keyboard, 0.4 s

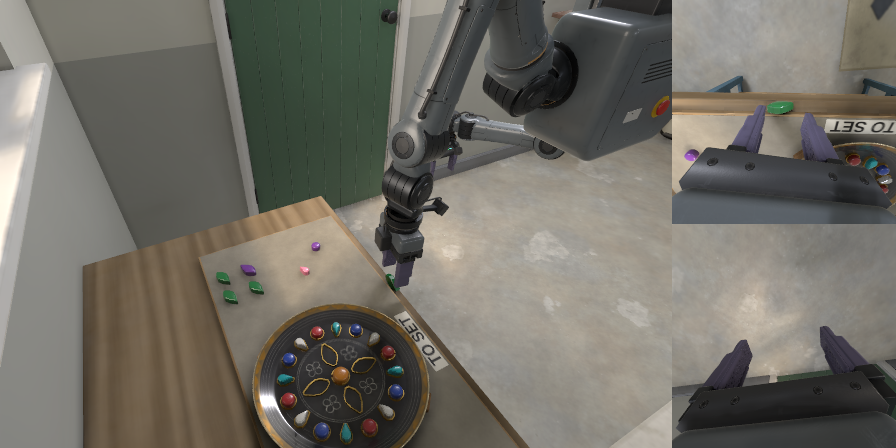R 421 833 1355, 0 100 0, -88 0 -47, 94. L 118 577 551, -1 100 0, 30 0 -95, 50. Base. Camera 1410, 0 64 77, 100 1 0

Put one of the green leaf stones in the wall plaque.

L> d5 f14 w9 q9
